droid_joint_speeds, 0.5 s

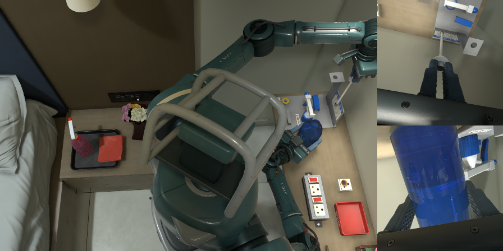R joints 36 0 -87 76 -46 -63 96, 498 125 886, 95 25 -20, -25 97 0, 72. L joints 93 23 -80 58 85 -95 14, 618 169 1119, 11 -4 -99, 36 93 0, 10. Torso joints 472. Base. Camera -89 -228 2110, 15 41 -90, 92 -40 -3

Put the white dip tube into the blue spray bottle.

[0.00, 0.00, 0.00, -0.01, 0.00, 0.00, 0.01, 0.38, 0.15, 0.24, 0.12, 0.88, 0.23, -0.26, 0.68, 1.00, 0.002, 0.000, 0.000, 0.000]
